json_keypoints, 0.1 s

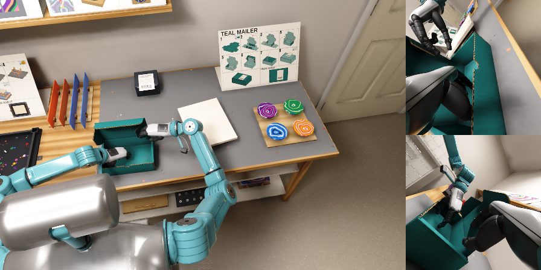R 585 -116 916, 29 54 -79, 7 82 57, 18, tips 15 24 124, 15 69 125, 6 44 74. L 546 14 817, 19 10 -98, -51 86 -1, 35, tips 12 -12 124, 14 -81 125, 6 -44 72. Base. Camera -115 -246 1887, 57 -9 -82, -16 -99 0
{"right": {"points": [550.3, -180.1, 1011.2, 583.6, -131.4, 905.0, 586.1, -100.4, 926.8], "thumb": [15.0, 23.7, 124.2], "index": [15.5, 69.4, 125.4], "middle": [6.3, 44.0, 74.3]}, "left": {"points": [522.6, 1.4, 934.0, 531.5, 37.7, 816.6, 559.6, -10.1, 817.1], "thumb": [12.5, -12.1, 123.7], "index": [14.4, -81.4, 124.9], "middle": [6.3, -43.8, 72.1]}, "base": [0.0, 0.0, 0.000]}

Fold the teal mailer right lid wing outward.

{"right": {"points": [544.3, -184.5, 1010.9, 577.5, -136.7, 904.1, 580.3, -104.2, 927.0], "thumb": [14.6, 23.8, 124.8], "index": [15.1, 72.2, 125.7], "middle": [6.3, 43.9, 73.7]}, "left": {"points": [523.4, 4.7, 920.8, 528.6, 45.4, 803.5, 561.3, -9.9, 803.4], "thumb": [15.5, -6.2, 124.8], "index": [14.8, -86.5, 125.2], "middle": [6.3, -43.9, 71.8]}}
